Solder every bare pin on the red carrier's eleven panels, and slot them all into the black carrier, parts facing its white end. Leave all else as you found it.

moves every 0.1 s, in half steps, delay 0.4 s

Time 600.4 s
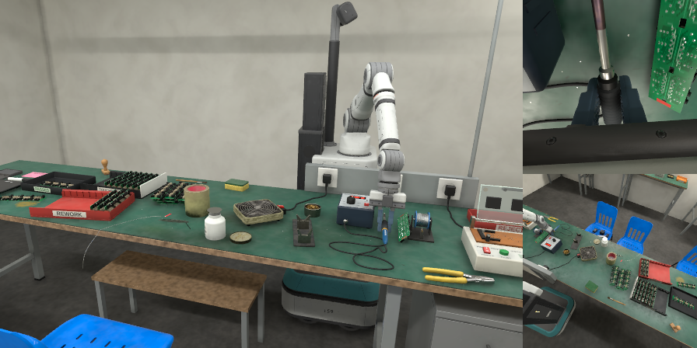C518 R604642533494598480596500471019e611520612

hold
hold
hold
hold
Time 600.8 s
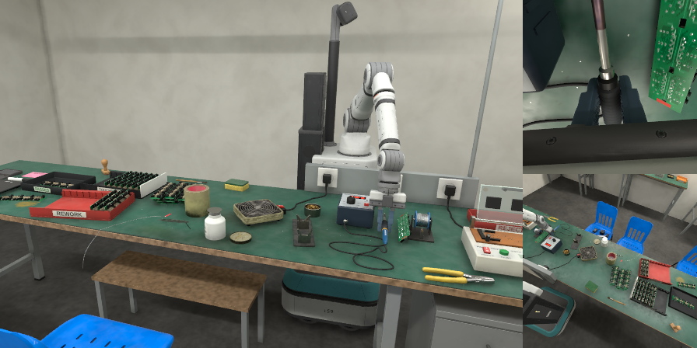C518 R604642533494598480596500471019e611520612

hold
hold
hold
hold
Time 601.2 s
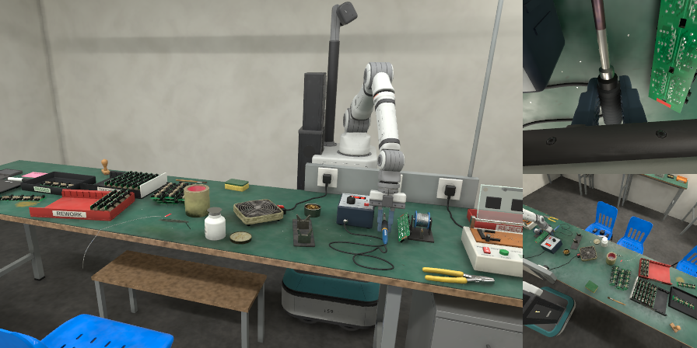C518 R604642533494598480596500471019e611520612

hold
hold
hold
hold
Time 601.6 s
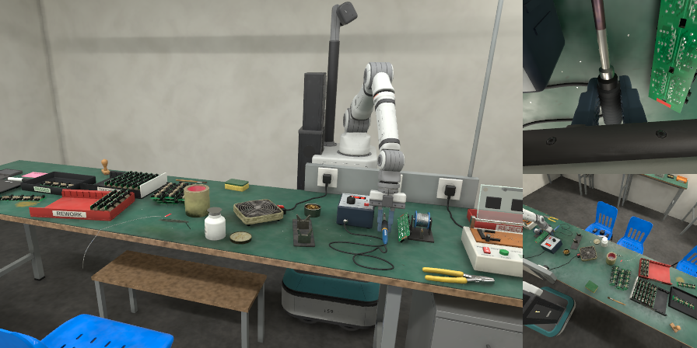C518 R604642533494598480596500471019e611520612

hold
R498494499
R496468493
R492438485
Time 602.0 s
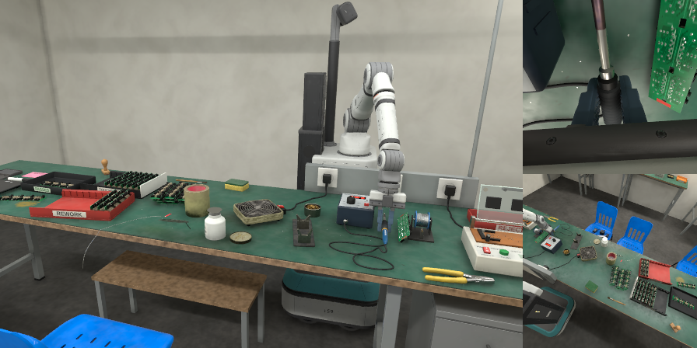C518 R604642533494598480596500471019e611520612

R481416478
R467412476502498501500
R438434483500494500500
R409464491500490500500
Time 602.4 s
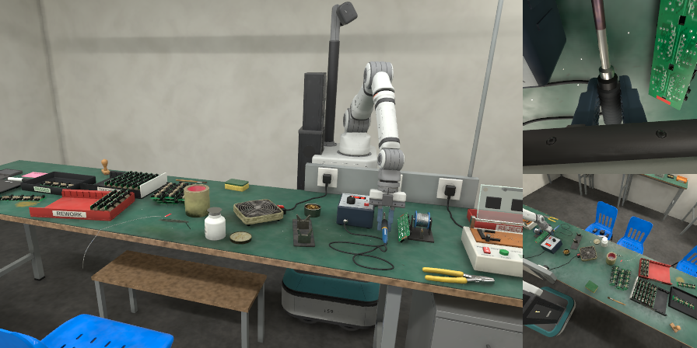C518 R604640532494598480596500471019e611519612

R393486497500490500500
R390494501499490502500
R390498501498488501500
R389500503498488501500
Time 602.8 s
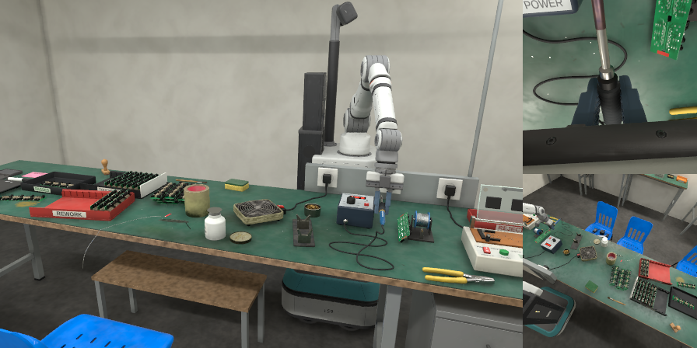C518 R597623528494598480596500473019e607514617

R390508507499488502500
R393516512499490502500
R396526515499490502500
R402534518499490502500
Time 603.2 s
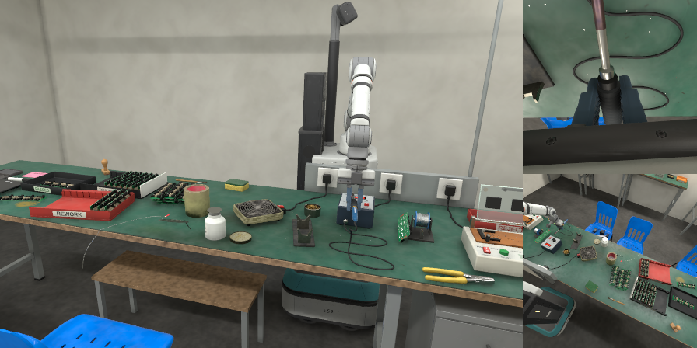C518 R574621527496598479598500481019e595516617

R425546517500492500500
R449554511498494499500
R476554506
R492546500
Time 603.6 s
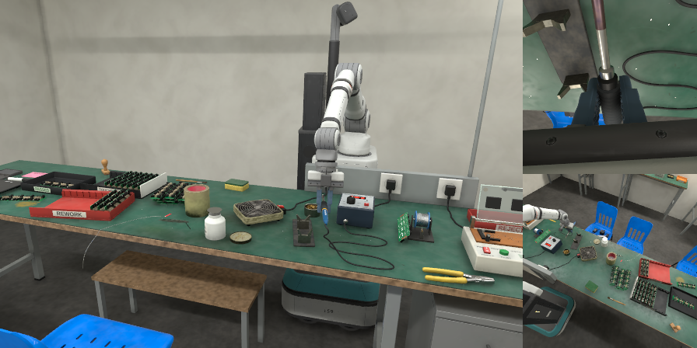C518 R550625529497598479599500489019e582522617

R500536500
R502526501
R502512501
hold
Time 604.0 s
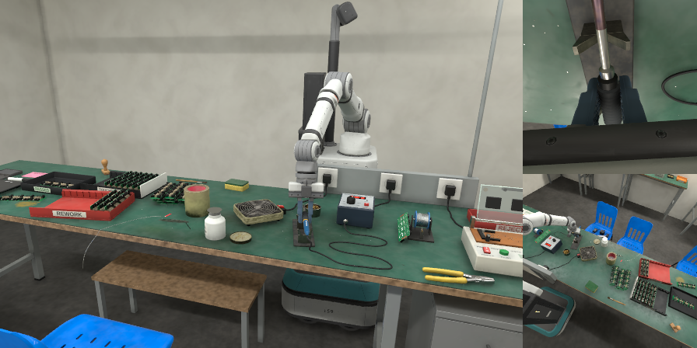C518 R538636532499598478600500494019e574530616

hold
hold
hold
hold
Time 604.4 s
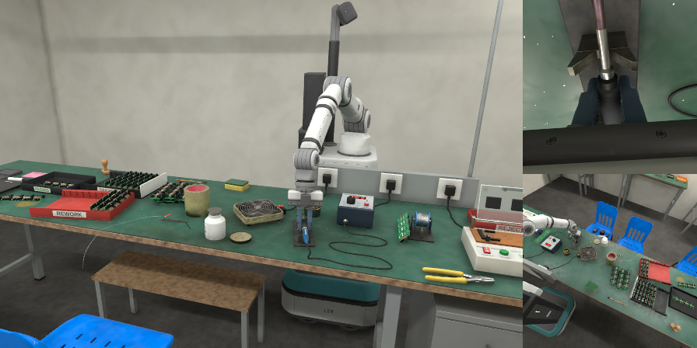C518 R538642532499597478600500494019e574533614

hold
hold
hold
hold
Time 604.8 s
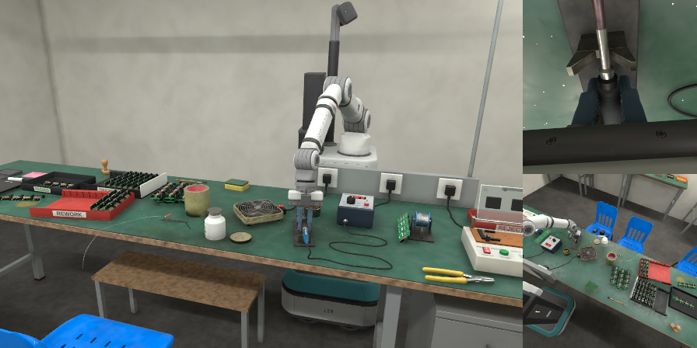C518 R539641531499597478600500494019e574533614

hold
R500500500500500500515
hold
hold
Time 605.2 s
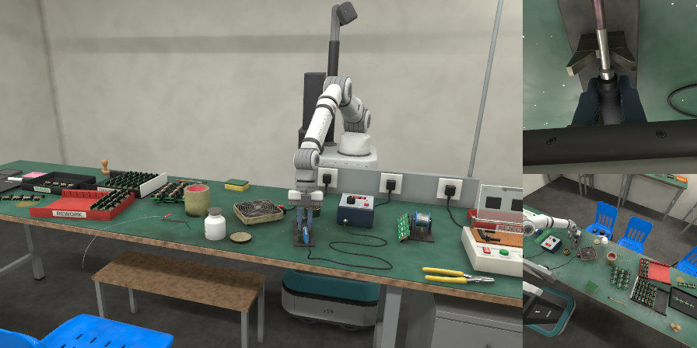C518 R539641531499597478600500494019e574533614

hold
hold
hold
R501484504
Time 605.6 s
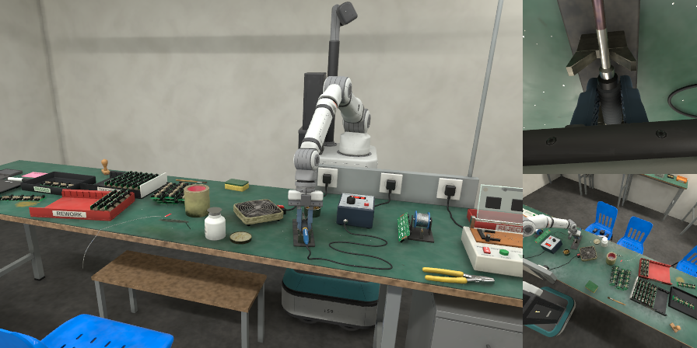C518 R539642531499597478600500494026e574533614

R501456511
R514432516501500502500
R538424521503502505500
R564432518504504509490
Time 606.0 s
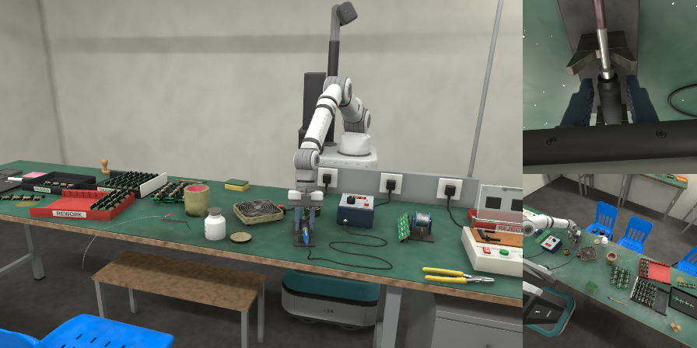C518 R539641531499597478600500494034e574533614

R583448517507506512500
R595464518509506513500
R599470517509506513500
R599476517508508515500
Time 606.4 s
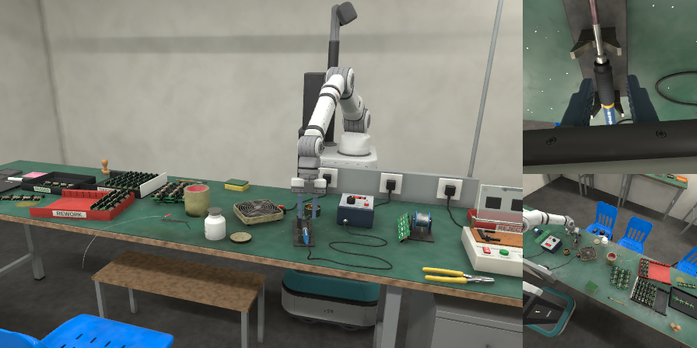C518 R542629535497598478600502494034e578523619

R601482518508508515500
R602490520510508515500
R602496522512510516500
R602502522512512516500
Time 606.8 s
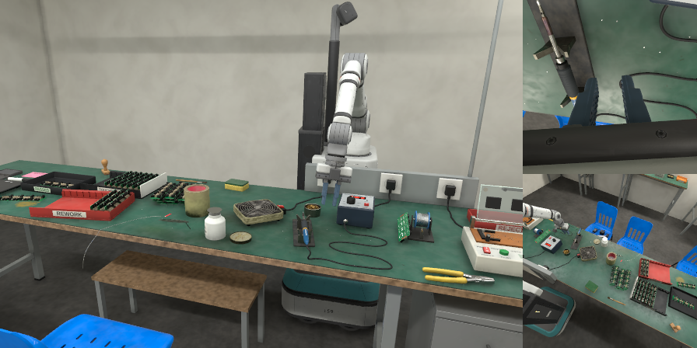C518 R561620539486598484599512490024e592511622

R602502520510510517500
R602502520510510517500
R602504522512510516500
R600504521512512516500
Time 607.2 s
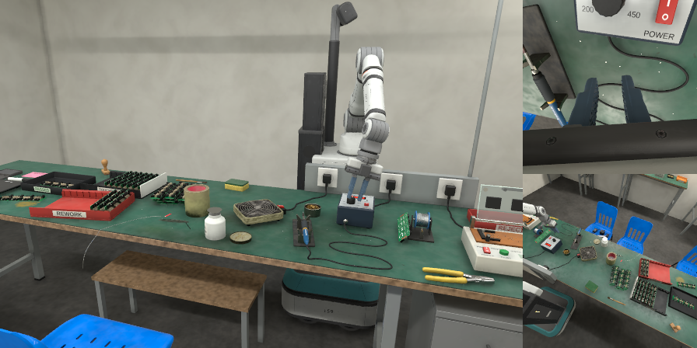C518 R583618543474596492596525485024e606507623

R602504522512512516500
R602504520512510518500
R600508521512510518500
R586524518513510522500
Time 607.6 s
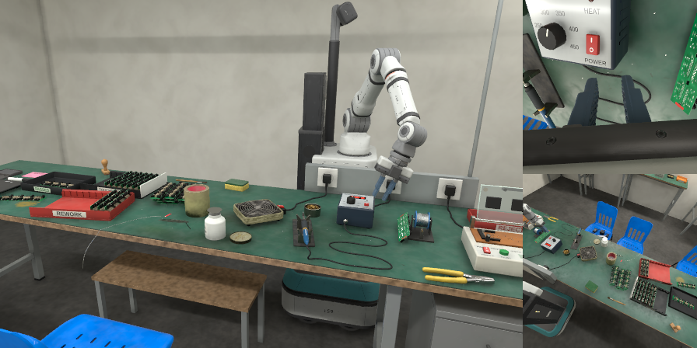C518 R604618548461592501590539480024e621508621

R565552512513506528500
R541570503511504528500
R521568500508502525500
R506546500506500516500
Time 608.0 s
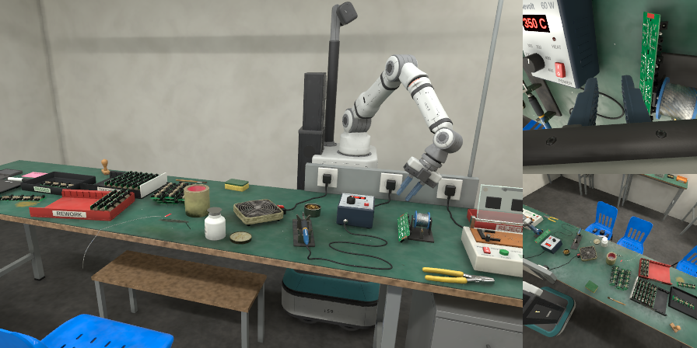C518 R626619553450585512582552477024e635514618

R502522501
R500504500
R499498502500500500500
hold
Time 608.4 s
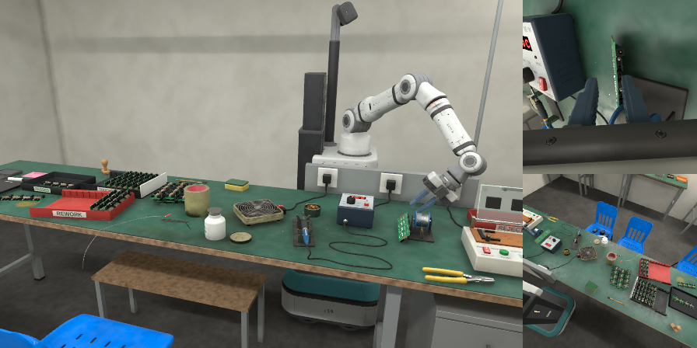C518 R636631554434572520569569478024e647532611

R500500500
hold
hold
hold
